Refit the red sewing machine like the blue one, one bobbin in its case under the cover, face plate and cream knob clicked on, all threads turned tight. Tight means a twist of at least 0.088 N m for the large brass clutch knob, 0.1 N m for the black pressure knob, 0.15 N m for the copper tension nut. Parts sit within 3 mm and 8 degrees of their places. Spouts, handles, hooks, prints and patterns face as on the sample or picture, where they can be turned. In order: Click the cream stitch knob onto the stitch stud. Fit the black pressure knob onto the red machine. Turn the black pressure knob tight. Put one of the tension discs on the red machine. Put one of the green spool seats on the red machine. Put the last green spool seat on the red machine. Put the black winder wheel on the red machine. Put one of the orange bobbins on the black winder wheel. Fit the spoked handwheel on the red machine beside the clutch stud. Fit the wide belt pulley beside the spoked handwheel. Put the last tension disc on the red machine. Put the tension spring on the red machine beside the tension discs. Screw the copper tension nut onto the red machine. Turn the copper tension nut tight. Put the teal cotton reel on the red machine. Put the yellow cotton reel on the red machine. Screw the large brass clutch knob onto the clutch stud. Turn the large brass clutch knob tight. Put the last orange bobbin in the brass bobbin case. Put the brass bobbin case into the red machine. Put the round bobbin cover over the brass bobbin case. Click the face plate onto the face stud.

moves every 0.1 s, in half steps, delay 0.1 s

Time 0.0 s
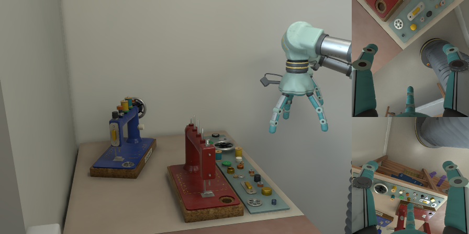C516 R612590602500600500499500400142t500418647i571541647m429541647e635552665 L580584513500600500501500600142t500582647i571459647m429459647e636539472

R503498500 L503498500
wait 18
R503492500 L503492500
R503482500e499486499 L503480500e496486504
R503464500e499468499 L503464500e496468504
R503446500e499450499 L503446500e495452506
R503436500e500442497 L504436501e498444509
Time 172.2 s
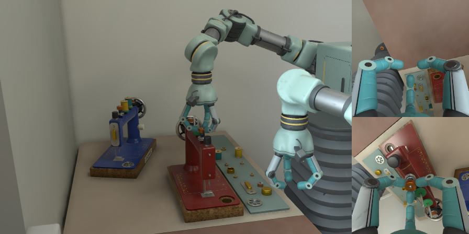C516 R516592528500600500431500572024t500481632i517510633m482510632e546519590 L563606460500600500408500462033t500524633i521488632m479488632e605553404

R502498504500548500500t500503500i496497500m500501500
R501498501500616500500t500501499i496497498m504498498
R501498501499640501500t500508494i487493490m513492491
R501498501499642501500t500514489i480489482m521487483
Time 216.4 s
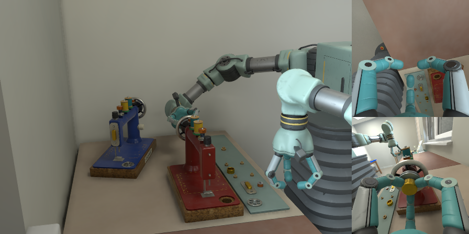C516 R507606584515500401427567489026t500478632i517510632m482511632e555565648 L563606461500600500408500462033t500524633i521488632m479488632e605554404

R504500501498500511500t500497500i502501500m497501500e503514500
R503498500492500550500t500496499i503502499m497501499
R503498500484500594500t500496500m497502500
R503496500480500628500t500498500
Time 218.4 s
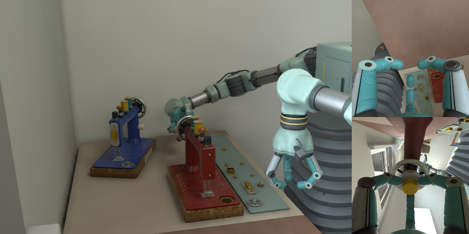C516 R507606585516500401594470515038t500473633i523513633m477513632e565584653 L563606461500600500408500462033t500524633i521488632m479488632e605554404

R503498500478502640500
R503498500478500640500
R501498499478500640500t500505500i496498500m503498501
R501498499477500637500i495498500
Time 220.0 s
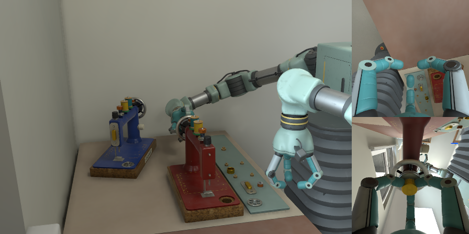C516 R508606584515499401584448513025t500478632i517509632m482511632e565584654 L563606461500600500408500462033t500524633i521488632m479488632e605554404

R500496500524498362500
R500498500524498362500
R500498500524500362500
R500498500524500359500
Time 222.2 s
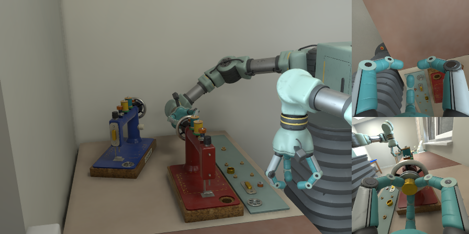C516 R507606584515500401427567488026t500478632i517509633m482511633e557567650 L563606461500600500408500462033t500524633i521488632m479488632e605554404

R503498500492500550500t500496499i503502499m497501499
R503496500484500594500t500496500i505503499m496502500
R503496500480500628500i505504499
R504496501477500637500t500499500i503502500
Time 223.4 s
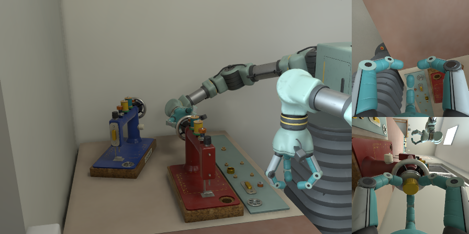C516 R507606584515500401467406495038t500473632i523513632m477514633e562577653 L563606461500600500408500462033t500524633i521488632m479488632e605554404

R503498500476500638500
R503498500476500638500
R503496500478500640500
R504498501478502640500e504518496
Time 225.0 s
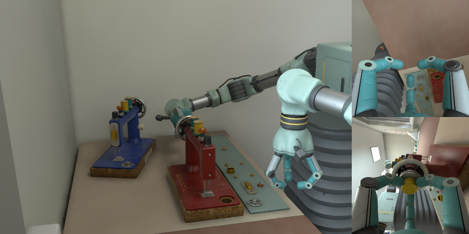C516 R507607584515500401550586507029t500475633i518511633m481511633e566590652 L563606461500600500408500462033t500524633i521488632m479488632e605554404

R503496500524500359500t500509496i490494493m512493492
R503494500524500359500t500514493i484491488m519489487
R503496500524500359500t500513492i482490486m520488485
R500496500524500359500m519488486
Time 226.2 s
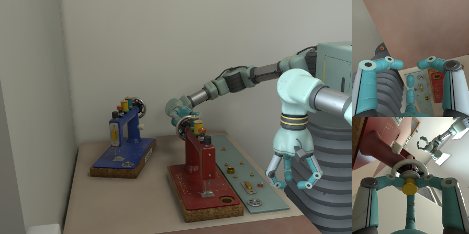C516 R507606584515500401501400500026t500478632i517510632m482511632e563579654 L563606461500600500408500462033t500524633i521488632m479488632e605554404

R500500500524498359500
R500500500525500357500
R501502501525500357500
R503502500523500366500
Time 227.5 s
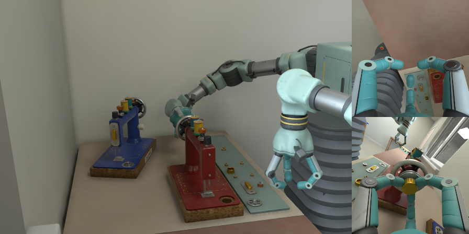C516 R507606584515500401401499485026t500478632i518508632m484512632e559571652 L563606461500600500408500462033t500524633i521488632m479488632e605554404

R503498500506500464500i478495486m516485485
Ri477498486m514483486
hold
Ri476499486m513481486
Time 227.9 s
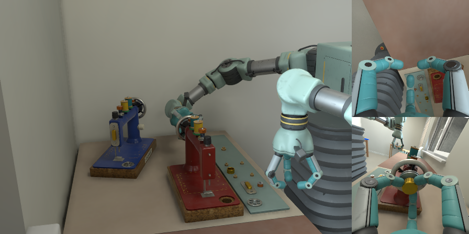C516 R507606584515500401404525486027t500478632i521505632m487515632e558569651 L563606461500600500408500462033t500524633i521488632m479488632e605554404

L501496501t500499500
Ri475500485m513480485 L503480506t500497499i497502499m503502499
L502466518500496500500t500498500i498501500m502501500
L502462557500488500500t500497499i496503498m504502498
Ri475501485m512479485 L501470599500478500500t500501500i500500501m500500501
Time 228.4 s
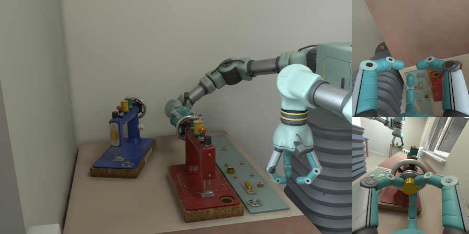C516 R507606584515500401404525486027t500478632i520506632m486515632e558569651 L563603462500600500408500460028t500522632i519489632m481489632e604553405

L503478636500470500500
L502484654500466500500t500501501i501499501m499499501
Ri475500485m511478485 L504496661500464500500
L504510664500464500500
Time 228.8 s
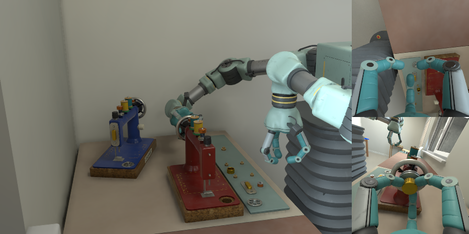C516 R507606584515500401404525485026t500477632i519508632m486515632e558569651 L563599485500600500417500445029t500523632i519489633m481489633e584552416

L505528660501464499500
Rm511477485 L504542656503466500500
L505560648503466500500
L503576641501468501500
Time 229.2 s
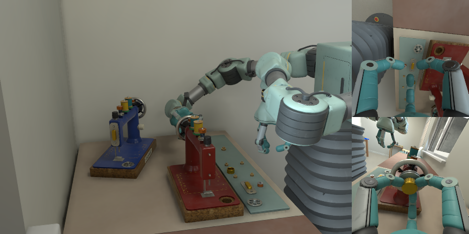C516 R507606584515500401404525485026t500477632i518509632m486514632e558569651 L563605513500600500430500428029t500522633i519489633m481489633e561558442

Ri476499485m510476484 L502596624500470500500
L503614603500472500500
L503626573501476501500
Rm510475484 L503628547501482501500
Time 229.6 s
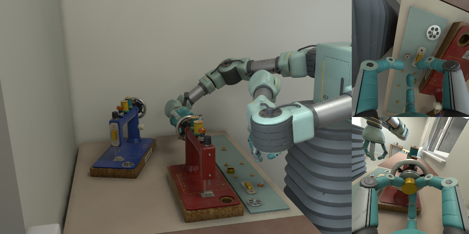C516 R507606584515500401404525485026t500477632i517510632m486514632e558569651 L564622535501600499444500417029t500522633i519489633m481489633e553572466

L502606521501488501500e516564512
L502578507e513540501
L503540500e507516495
hold
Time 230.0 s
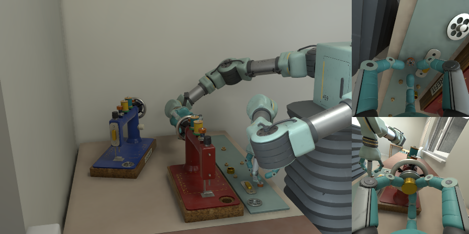C516 R507606584515500401404525485026t500477632i517510632m486514632e558569651 L564639540500600499450500413029t500522633i519489633m481489633e555585471

Rt501514492i479496486 L503500497501500501500
hold
hold
L503504500
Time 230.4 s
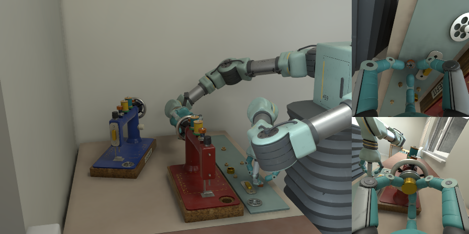C516 R507606584515500401404524485026t500477632i515512632m486514632e558569651 L564642540500600500451500413029t500522633i519489633m481489633e556586471

L501512499
L503516497
L503514497t500495500i496502500m504502500e501502496
Ri480495486 Li496503500m504503500e499496499
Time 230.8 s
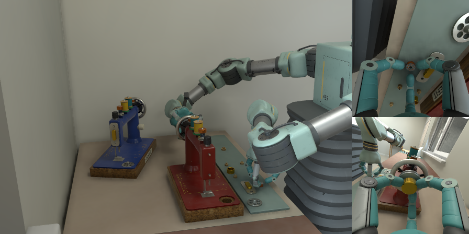C516 R507606584515499401404525485026t500477632i515512632m486514632e558569651 L564644540500600500451500413028t500522633i519489633m481489633e556587470

Lt500495500i496503500m504503500
Lt500496500i496503500m504503500
Lt500496500i495502500m504502500
Lt500496500i495502500m505502500
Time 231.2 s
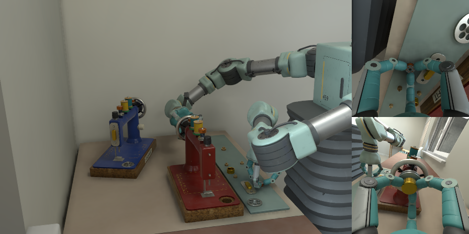C516 R507606584515499401404525485026t500477632i516512632m486514632e558569651 L564645540500600500451500413018t500517633i515492633m485492633e556586470

Rt501514491i481494486 Lt500500499i498501499m502501499
Lt500498497i496503496m504503496
L501498499m505503496
L501486499
L499474504
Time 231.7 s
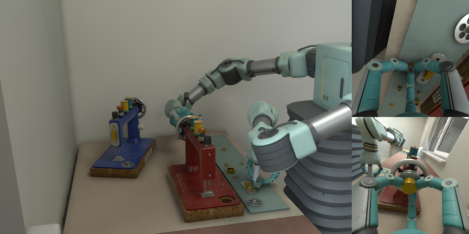C516 R507606584515500401404525485026t500476632i516512632m486514632e558569651 L564645540500600500451500413014t500516632i513493632m486493632e556586470

L483460525t500498499
L465456552500502500500
L440454586500504500500
L425460608500506500500
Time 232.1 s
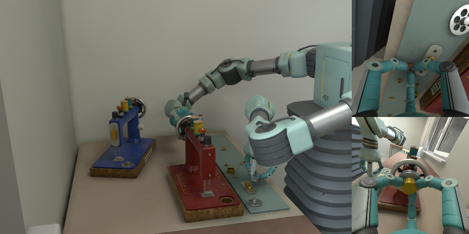C516 R507606584515500401404525485026t500476632i516512632m486514632e558569651 L562641542500600500451500413014t500516632i513493632m487493632e554583474

Rt501515491i481493487m509476485 L417472617501506501500
L425490605
L449514573
L473532538501502501500
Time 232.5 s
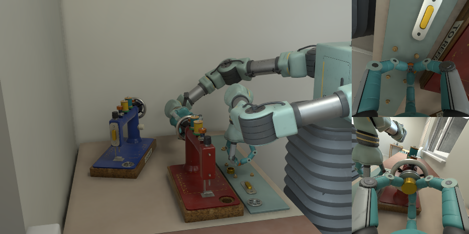C516 R507606584515499401404525485026t500476632i516512632m486514632e558569651 L547635563500600500448500415014t500516632i514493632m487493632e551576493

L493530510
L501516499
L503502497
hold
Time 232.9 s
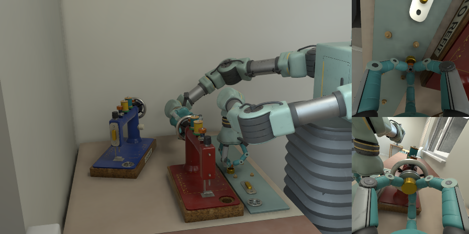C516 R507606584515500401404525485026t500476632i516512632m486514632e558569651 L544639568500600500447500415014t500516632i514493632m487493632e552579498

hold
hold
L501502499
Rt501515491i482492487 L501506499
L501510499
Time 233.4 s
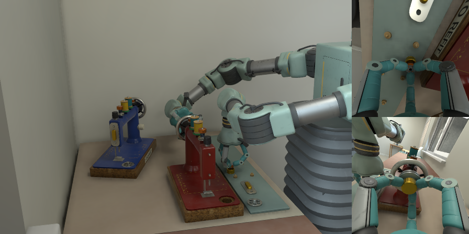C516 R507606584515500401404525485026t500476632i516512632m486514632e558569651 L544640568500600500447500415014t500516632i514493632m487493632e552579498

L503508497
L503508497
L503506497
hold
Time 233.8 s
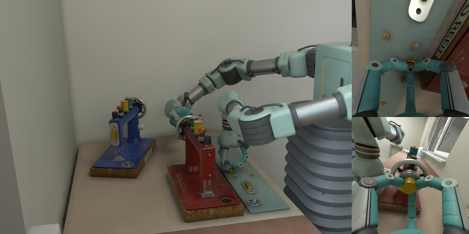C516 R507606584515500401404525485026t500476632i516512632m486513632e558569651 L544642568500600500447500415015t500516632i514493632m487493632e553580498

R504496498500500500500 L503496500
hold
hold
Ri483492488m508477486
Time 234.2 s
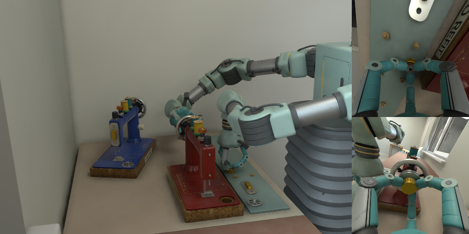C516 R506606584515500401404524485026t500476632i515511632m486513632e558569651 L544642568500600500447500415015t500516632i514494632m487493632e553580498

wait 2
L503498497t500499500i497500499m502502499
L504500496
L504502496
Rt501515491i483491487 Lm502502498
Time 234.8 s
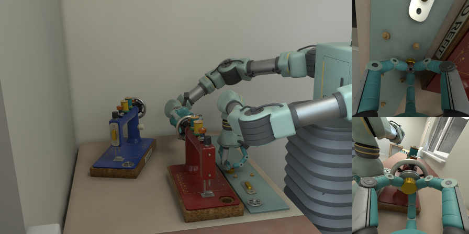C516 R506606584515500401404524485026t500476632i515511632m486513632e558569651 L544642568500600500447500415015t500516633i514493632m486493632e553580498

L503504497t500498499i496500498m503502498
hold
Lt500497498i495501497m504503498
hold
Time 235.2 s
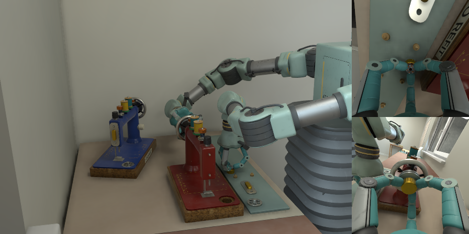C516 R506606584515500401404524485026t500476632i515511632m486513632e558569651 L544642568500600500447500415015t500516633i513493632m486493632e553581497

Lt500498499i497502499m504501499
Ri484490488m508477487 Lm504501498
Lt500499500i498501499m502501499
Lt500499500i500500499m500501500
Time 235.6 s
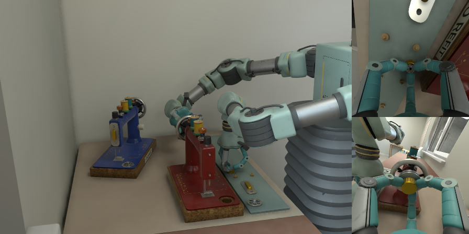C516 R506606584515500401404524485026t500476632i515511632m485513632e558569651 L544643567500600500447500415015t500516632i513493633m486493632e553581498

Lt500501500i501499500m498500500
Lt500503500i502498500m497499500
Lt500505500i504498500m496498500
Lt500508500i507496500m493495500
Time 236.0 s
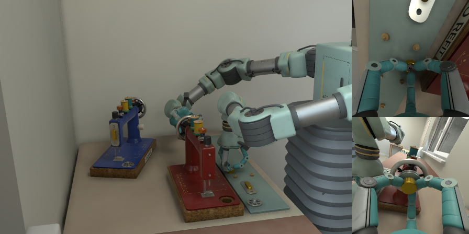C516 R506606584515500401404524485026t500476632i516511632m485513632e558569651 L544643567500600500447500415018t500518632i514491632m484493632e553581498

Lt500508500i508496500m493495500
Lm495496500
hold
L503502500
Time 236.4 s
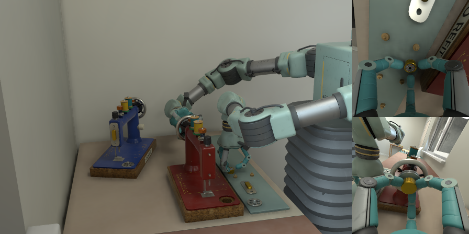C516 R506606584515500401404524485026t500476632i516511632m485513632e558569651 L544643568500600500447500415035t500526632i522488632m478488632e553581498

L503504500t500493500i496502500m504502500
Lt500493500
Li496502500m504502500
Rt501515491i485489488m507478487 Lt500497500i496502500m504502500
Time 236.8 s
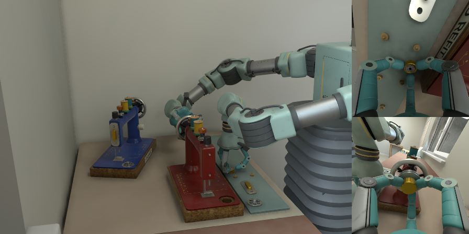C516 R506606584515500401404524485026t500476632i516511632m485513632e558569651 L544643568500600500447500415027t500520633i519489632m480489633e553581498

Lt500498500i496502500m504502500
Lt500497500i496502500m504502500
Lt500501500i499500500m501500500
Lt500499498i497502497m504502497
L504494498i495503496m505503496
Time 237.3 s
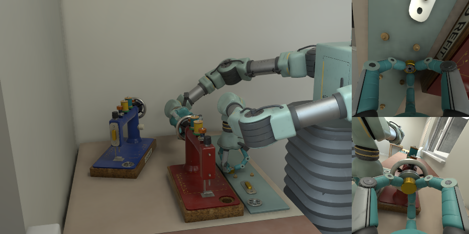C516 R506606584515500401404524485026t500476632i516511632m485512632e558569651 L544643568500600500447500415023t500519633i517490633m483490633e553581498

L504484498t500497498i495503497m506503497
L503466494m505502498
L501440487t500496499i495503498m505503498
L500420467499502501500t500495498i494503497m506503497
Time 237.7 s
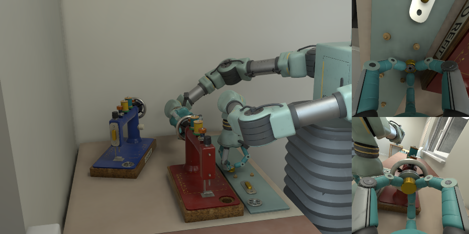C516 R506606584515500401404524485026t500476632i516510632m485512632e558569651 L544640567500600500447500415022t500519632i516491632m484491632e552580498

Rt501515491i485489488m507479488 L500412432500504503500
L500422394
L499442366503504503500
L497462353503504503500
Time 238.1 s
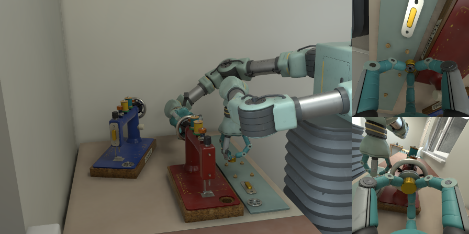C516 R506606584515499401404524485026t500476632i516510632m485512632e558569651 L543628558498600500445500416021t500519633i516491632m483491633e550571487

L494470350504506504500
L491470350503506503500
L487464352502506504500
L478468358503508506500
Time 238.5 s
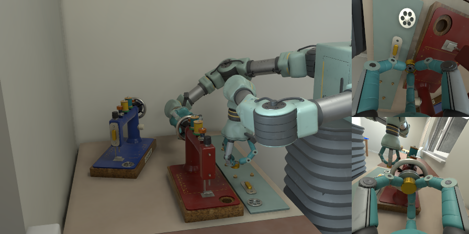C516 R506606584515500401404524486026t500476632i516510632m485512632e558569651 L541621529496600503443501418021t500519633i516491632m483491633e554566461

L463486371505510507500
L457520396505510507500
Rt501516491i486488488m507480488 L462564435503508506500
L475590471502504504500
